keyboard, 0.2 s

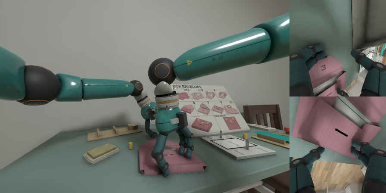R 84 170 272, 17 98 5, 77 -17 61, 67, tips 0 -43 142, 12 42 143, -12 41 143. L 87 157 482, 55 82 14, 83 -56 1, 65, tips 0 42 141, 12 -41 142, -12 -40 142. Base. Head 9 0. Camera 191, 0 0 100, 100 0 0

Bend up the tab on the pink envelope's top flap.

R> x3 L> f4
